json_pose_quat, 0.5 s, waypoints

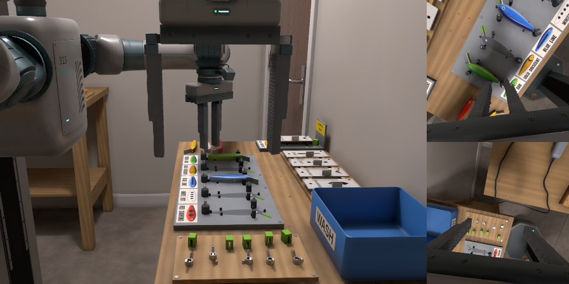R 448 -467 217, 0 0 -100, -100 -7 0, 128. L 454 87 53, 0 0 -100, -76 -64 0, 31. Base. Camera 427 -909 350, 4 96 -28, 100 -4 0
{"right": {"position": [0.448, -0.467, 0.217], "rotation": [0.002, 0.732, -0.681, 0.000], "gripper": 0.128}, "left": {"position": [0.454, 0.087, 0.053], "rotation": [0.001, 0.907, -0.422, 0.001], "gripper": 0.031}, "base": [0.000, 0.000, 0.000]}

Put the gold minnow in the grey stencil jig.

{"right": {"position": [0.448, -0.467, 0.216], "rotation": [0.003, 0.732, -0.681, 0.000]}, "left": {"position": [0.412, 0.207, 0.048], "rotation": [-0.004, 0.721, -0.693, 0.001]}}
